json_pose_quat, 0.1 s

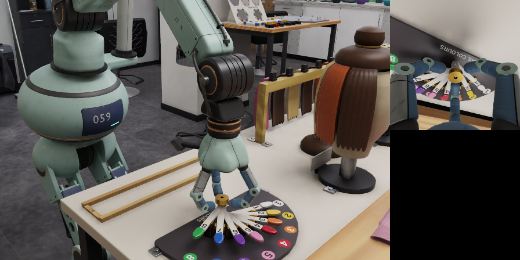R 602 -124 39, 0 1 -100, 16 99 1, 36, tips 0 -26 132, 23 13 132, -23 13 133. Base. Camera 995 -644 448, -62 70 -36, 75 67 1
{"arm": {"position": [0.602, -0.124, 0.039], "rotation": [0.001, -0.081, -0.997, -0.005], "gripper": 0.036, "thumb": [0.000, -0.026, 0.132], "index": [0.023, 0.013, 0.132], "middle": [-0.023, 0.013, 0.133]}, "base": [0.000, 0.000, 0.000]}

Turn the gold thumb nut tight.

{"arm": {"rotation": [0.003, 0.150, -0.989, -0.003], "gripper": 0.037, "thumb": [0.000, -0.027, 0.132]}}
